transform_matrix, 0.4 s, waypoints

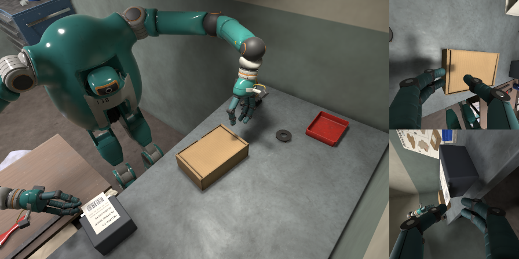R 444 -315 926, 59 74 -32, -21 -25 -95, 26, tips 0 -22 145, 12 21 147, -12 20 146. L 595 254 993, 13 -38 -92, -2 -93 38, 34, tips 0 26 146, 12 -24 146, -12 -25 147. Base. Camera 1013 -211 1614, -57 38 -72, 64 76 -10
right matrix: 0.779 -0.207 0.592 0.444 -0.627 -0.249 0.738 -0.315 -0.005 -0.946 -0.324 0.926; gripper: 0.026; thumb: 0.000 -0.022 0.145; index: 0.012 0.021 0.147; middle: -0.012 0.020 0.146
left matrix: 0.991 -0.017 0.132 0.595 0.034 -0.926 -0.377 0.254 0.129 0.378 -0.917 0.993; gripper: 0.034; thumb: 0.000 0.026 0.146; index: 0.012 -0.024 0.146; middle: -0.012 -0.025 0.147
base: 0.000 0.000 0.000

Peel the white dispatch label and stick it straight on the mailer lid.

right matrix: 0.780 -0.210 0.589 0.472 -0.626 -0.252 0.738 -0.275 -0.006 -0.945 -0.328 0.927; index: 0.012 0.021 0.146; middle: -0.012 0.021 0.146
left matrix: 0.991 -0.018 0.132 0.595 0.034 -0.925 -0.377 0.254 0.129 0.378 -0.917 0.993; thumb: 0.000 0.027 0.146; index: 0.012 -0.025 0.146
